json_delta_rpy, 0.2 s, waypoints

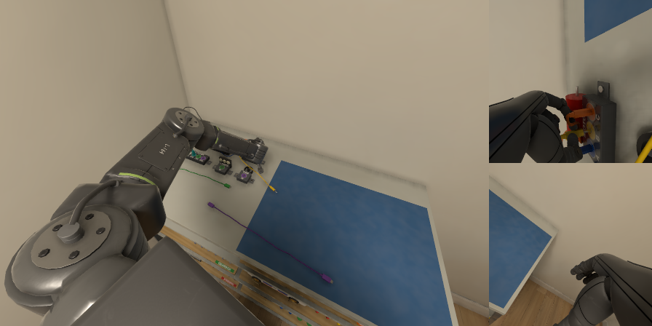R 344 -420 309, 0 0 -100, 100 1 0, 81, tips 13 -10 103, 18 89 104, 3 90 105, -11 90 102, -24 88 86. L 649 399 46, 13 69 -71, -98 18 0, 0, tips 14 -30 91, 20 -46 93, 6 -38 53, -8 -36 47, -18 -35 43. Base. Head 37 46. Camera 118 48 622, 56 42 -72, 60 -80 0

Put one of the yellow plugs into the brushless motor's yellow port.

{"right": {"position": {"x": 0.0, "y": -0.8, "z": -0.3}, "rotation": {"roll": -0.1, "pitch": 0.0, "yaw": 0.3}, "thumb": {"thumb_x": 0.0, "thumb_y": 0.1, "thumb_z": 0.0}, "index": {"index_x": 0.0, "index_y": -0.1, "index_z": 0.0}, "ring": {"ring_x": 0.0, "ring_y": -0.1, "ring_z": 0.0}}, "left": {"position": {"x": -2.0, "y": -0.3, "z": -3.3}, "rotation": {"roll": 1.3, "pitch": -3.3, "yaw": 0.0}, "grip": 0.01, "thumb": {"thumb_x": 2.0, "thumb_y": -12.0, "thumb_z": -6.0}, "index": {"index_x": -2.0, "index_y": 12.0, "index_z": -8.0}, "ring": {"ring_x": -0.1, "ring_y": -0.1, "ring_z": -0.3}, "little": {"little_x": 0.3, "little_y": 0.0, "little_z": 0.0}}, "base": {"forward": -0.2, "left": 0.0, "turn_left": 0.0}}
